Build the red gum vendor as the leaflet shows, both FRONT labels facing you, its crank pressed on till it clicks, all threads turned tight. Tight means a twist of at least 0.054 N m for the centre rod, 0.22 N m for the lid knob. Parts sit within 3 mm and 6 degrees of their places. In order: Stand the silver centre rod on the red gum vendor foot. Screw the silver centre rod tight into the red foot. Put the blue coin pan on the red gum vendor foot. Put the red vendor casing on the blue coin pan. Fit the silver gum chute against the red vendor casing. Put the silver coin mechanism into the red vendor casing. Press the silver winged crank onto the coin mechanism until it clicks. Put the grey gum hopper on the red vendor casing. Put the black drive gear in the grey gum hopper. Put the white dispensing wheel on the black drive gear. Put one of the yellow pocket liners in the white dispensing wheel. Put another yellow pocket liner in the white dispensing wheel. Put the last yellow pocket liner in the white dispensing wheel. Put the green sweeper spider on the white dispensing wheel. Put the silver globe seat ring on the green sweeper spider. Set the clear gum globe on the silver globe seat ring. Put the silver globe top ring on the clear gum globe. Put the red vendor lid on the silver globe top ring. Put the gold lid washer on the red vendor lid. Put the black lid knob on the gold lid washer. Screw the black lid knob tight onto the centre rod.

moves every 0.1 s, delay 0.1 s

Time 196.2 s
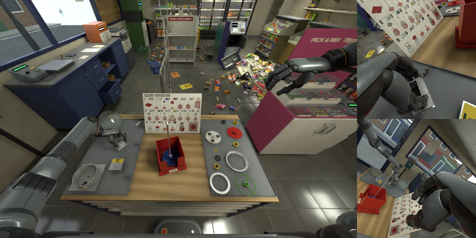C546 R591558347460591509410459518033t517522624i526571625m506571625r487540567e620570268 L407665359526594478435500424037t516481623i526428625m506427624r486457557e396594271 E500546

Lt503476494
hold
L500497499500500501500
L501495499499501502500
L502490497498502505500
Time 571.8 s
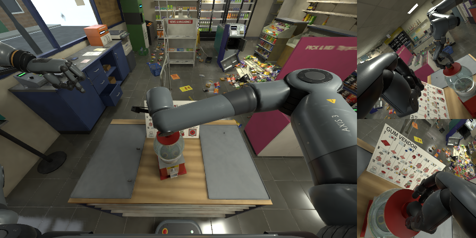C546 R488605337499598482513518598041t516518624i526575625m506575624r487540567e574539310 L411558348540591509410541483000t524456581i523453624m506456575r487459567e383572270 E500546

R499500499499450501500
R499500499499450500500
R499501499499450500500
R499500499499449501500e510498495
R500500498499449501500
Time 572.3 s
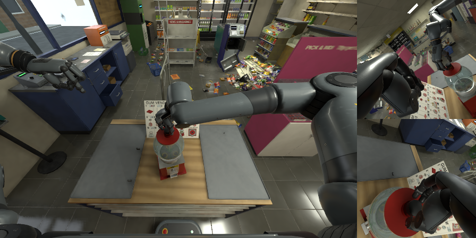C546 R487605336514598488427518566041t516518624i526575625m506575624r487540567e586539305 L411558348540591509410541483000t524456581i523453624m506456575r487459567e383572270 E500546

R500499499499450500500
R500500499499450500500
R500500498499450500500
R500500498499449500500
R501499499499449500500
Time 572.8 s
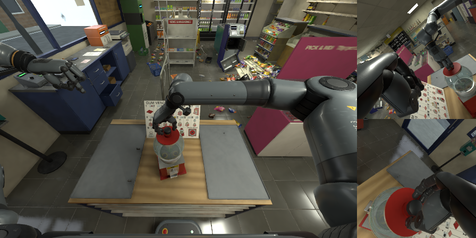C546 R488605336518598505404518478041t516518624i526575625m506575624r487540567e584541307 L411559348540591509410541483000t524456581i523453624m506456575r487459567e383572270 E500546

R501499499498449500500e472510510 Le500500501
R501500498498450499500
R501499499499449499500
R502500499500449499500e469502506
R502499500500450499500
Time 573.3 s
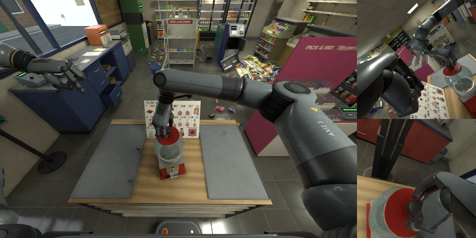C546 R488605336506599516464517408041t516518624i526575625m506575624r487540567e569547311 L411559348540591509410541483000t524456581i523453624m506456575r487459567e383572270 E500546

R502499500500456499500
R501499500500465499500t500503500i500497500m500498500
R501500501500480499500t500505500i500495500m500495500
R501500500t500505500
R501500500500499499500t500505500i500495500m500495500
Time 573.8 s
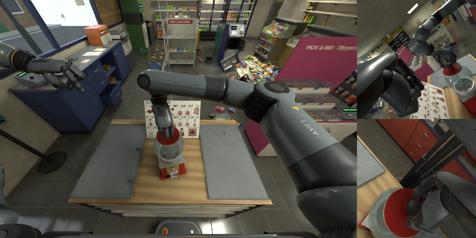C546 R488605336495599516524517404035t517521624i526572625m506572624r487540567e559548313 L411558348540591509410541483000t524456581i523453624m506456575r487459567e383572270 E500546

Rt500504500i500495500m500495500
Rt500504500i500495500m500495500
Rt500501500i500499500m500499500
Rt501508498i500497499m500498499r500500499
Rt502515496i500494498m500495497r500500497
Rt502519495i499491498m500492497
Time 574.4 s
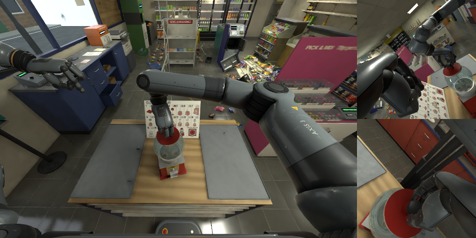C546 R488605336496599516524517405028t517524624i525568625m506568625r487540566e558548313 L411558348540591509410541483000t524456581i523453624m506456575r487459567e383572270 E500546

R500499500500503500500r500500497e500496501
R500499499501516500500i499490498m500491498r500500497e507496500
R499500499501530501500m500491497r500500497
R499500499501542501500r500500497
R499500499501549500500e527498497
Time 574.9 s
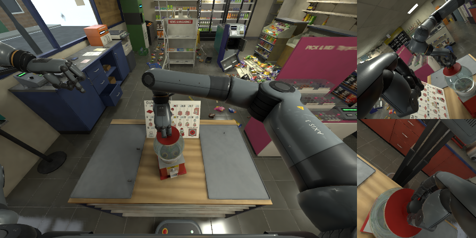C546 R488605336502598517493518402026t516525623i525567625m506568624r487540561e561547313 L411558348540591509410541483000t524456581i523453624m506456575r487459567e383572270 E500546

R498500500500552500500t502518495r500501497
R498500500501553501500e532492493
R498500501501552501500
R499500501501552501500r500501498
R499500502501553500500
